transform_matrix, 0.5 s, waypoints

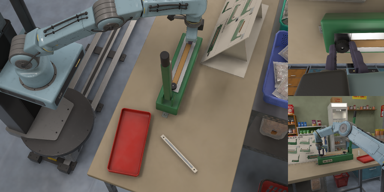R 658 320 92, 0 0 -100, 20 -98 0, 26. Base. Camera 823 -599 1329, -18 42 -89, 94 34 -3
matrix: 0.979 0.204 0.000 0.658 0.204 -0.979 0.002 0.320 0.001 -0.002 -1.000 0.092; gripper: 0.026
base: 0.000 0.000 0.000

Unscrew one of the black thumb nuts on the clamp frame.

matrix: 0.300 0.954 0.006 0.648 0.954 -0.300 0.000 0.310 0.002 0.006 -1.000 0.093; gripper: 0.021
